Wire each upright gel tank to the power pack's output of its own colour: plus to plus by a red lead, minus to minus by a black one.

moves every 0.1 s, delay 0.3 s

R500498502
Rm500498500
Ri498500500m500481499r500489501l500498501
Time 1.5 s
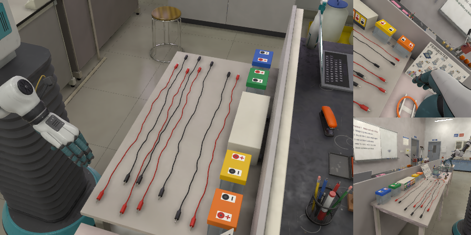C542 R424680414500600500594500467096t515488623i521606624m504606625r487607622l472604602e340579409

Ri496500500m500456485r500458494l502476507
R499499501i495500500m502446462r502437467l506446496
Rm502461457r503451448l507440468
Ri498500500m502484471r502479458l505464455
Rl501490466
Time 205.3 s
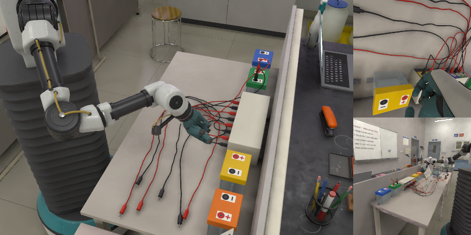C542 R526705445577550461487573568011t518529606i518565608m506544574r490540566l478539560e418663430

R471517488501490517500
R468518487501489517500
R465519486501489518500
R464518486501489518500
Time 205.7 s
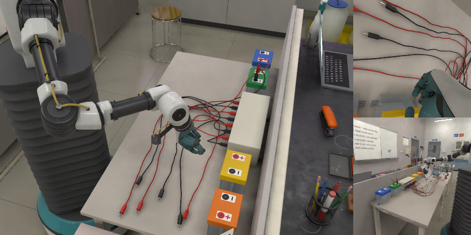C542 R517713440568568473461565565011t518529606i518565608m506544574r490540566l478539560e419654425

R462519486501489517500
R460519485501488517500
R457519484502488518500
R456518485502489517500
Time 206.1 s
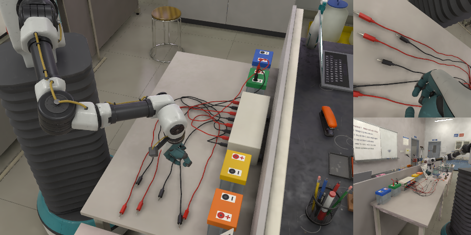C542 R503722435554583483438552558011t518529606i518565608m506544574r490540566l478539560e418649423

R454518484501490517500
R452517484501490517500
R451516484502489518500
R450516484502490518500
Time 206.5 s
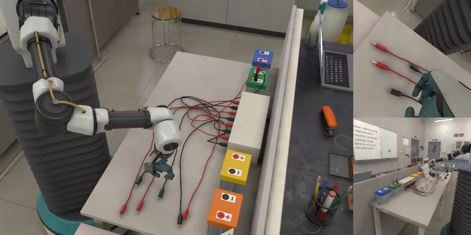C542 R486730428535593492419534547011t518529606i518565608m506544574r490540566l478539560e417649422

R455517486502491516500
R461519488501493514500
R472519492501495510500
R481519496500497507500
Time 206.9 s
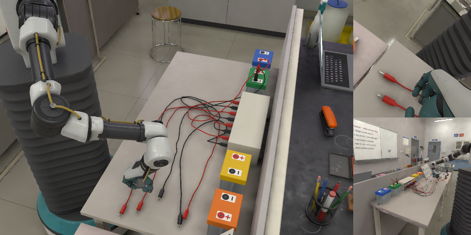C542 R466738422513599498407513535011t518529606i518565608m506544574r490540566l478539560e414651422

R491515498
R497511500
hold
hold
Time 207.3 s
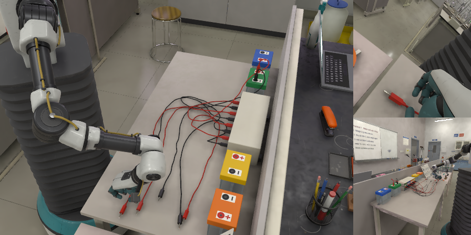C542 R455746418500600500404500529011t518529606i518565608m506544574r490540566l478539560e410661426

R500498501500500500500
hold
hold
R498501501t500502499i500498499
